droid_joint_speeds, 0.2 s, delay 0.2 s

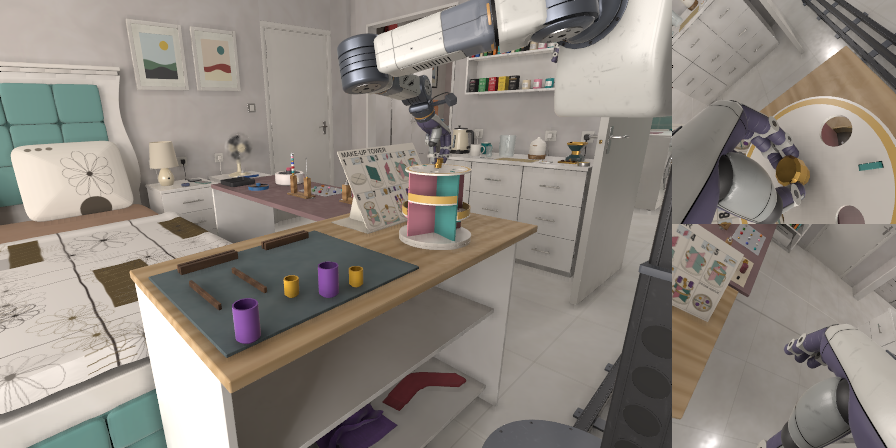R joints 107 96 -66 129 -86 92 -146, 370 -390 542, 0 0 -100, 100 0 0, 96, tips 15 -12 123, 21 106 124, 4 106 125, -13 107 122, -28 104 102. L joints 76 35 -90 100 88 -48 -19, 507 21 253, 0 0 -100, -19 98 0, 20, tips 15 -29 124, 25 -65 126, 6 -63 125, -10 -43 56, -22 -42 51. Torso joints 857. Base. Camera -324 876 403, 82 -49 -29, -51 -86 -3

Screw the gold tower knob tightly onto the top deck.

[0.00, -0.01, 0.00, 0.00, 0.00, 0.01, 0.01, 0.00, 0.000, 0.000, 0.000, 0.000, 0.000, 0.000, 0.000, 0.000, 0.000, 0.000, 0.000, 0.000, 0.000, 0.000, 0.000, -0.02, -0.56, 0.20, -0.92, 0.62, -1.31, -2.09, 0.95, 0.000, 0.000, 0.000, 0.000, 0.000, 0.000, 0.000, 0.000, 0.000, 0.000, 0.000, 0.000, 0.000, 0.000, 0.000, 0.000, 0.000, 0.000, 0.00]
